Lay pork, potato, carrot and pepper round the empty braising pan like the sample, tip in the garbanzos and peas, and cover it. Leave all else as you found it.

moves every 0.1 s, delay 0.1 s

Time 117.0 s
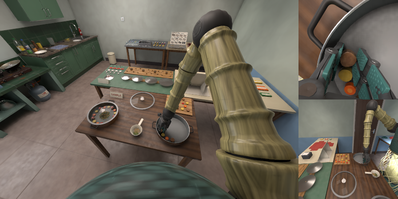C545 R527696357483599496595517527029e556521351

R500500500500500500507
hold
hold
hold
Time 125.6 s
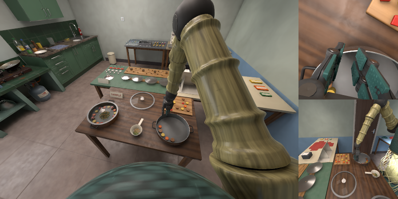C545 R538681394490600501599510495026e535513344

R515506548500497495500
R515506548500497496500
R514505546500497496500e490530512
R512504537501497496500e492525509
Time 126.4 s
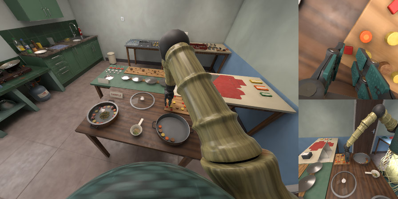C545 R548684425499600500600501502026e526533352

R499500500500500499500
hold
hold
R501503499500495500500
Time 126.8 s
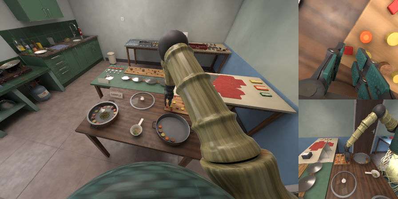C545 R548685425500600500600500502026e525534352

R500506499500491501500
R500511500500491501500
R500514501500492500500
R499517500500495500500
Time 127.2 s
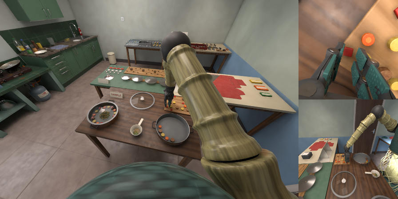C545 R548688425500600500599500514026e527535354

R499517499
R500511499
R500503500
hold
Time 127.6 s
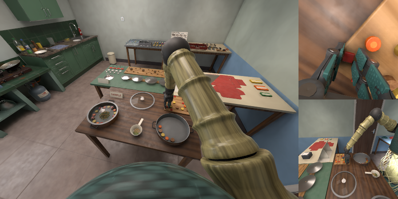C545 R547694425500600500599500516026e529540355

R500500500500500500492
R500500500
hold
R500500499500500500496
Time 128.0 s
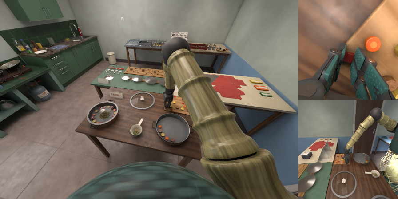C545 R547694425500600500599501516020e529540356

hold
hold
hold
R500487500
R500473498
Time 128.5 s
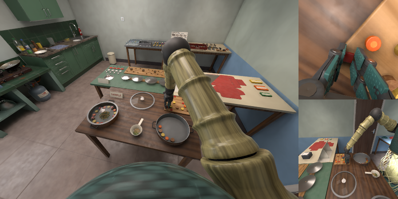C545 R548694425500600500599501516020e529540356

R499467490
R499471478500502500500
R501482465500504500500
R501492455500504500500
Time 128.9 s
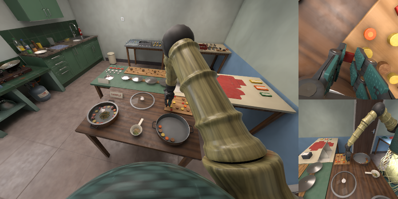C545 R547682420500600500599500515020e528528351

R501498449499504500500e498476487
R500499448499505500500e499479488
R499500448499505500500e504480490
R501499448499505500500e509480491
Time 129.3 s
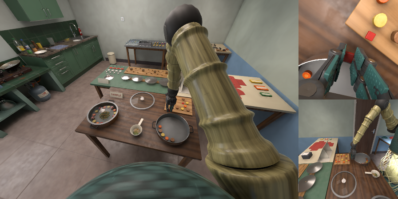C545 R548680399500600501600500508020e529516345

R501500448499505500500e512482492
R501500449499505500500
R500500449499505500500
R500499449500505500500
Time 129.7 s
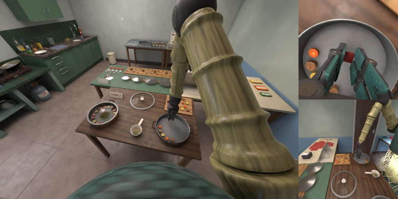C545 R548680376500600500600500501020e535508341

R500499448500505500500
R500500449499505500500
R500504450499504500500
R500510455499504500500
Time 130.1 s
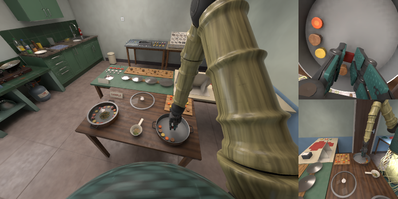C545 R549680354500600501600500493020e546503340

R500519467
R499525480
R499524490500501500500
R499519495
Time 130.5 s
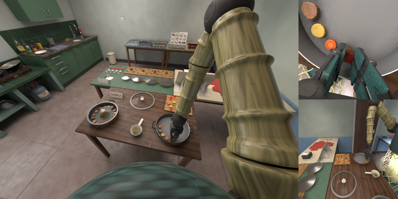C545 R549688338500600500599500489020e560511346

R500510497
hold
hold
R499500500
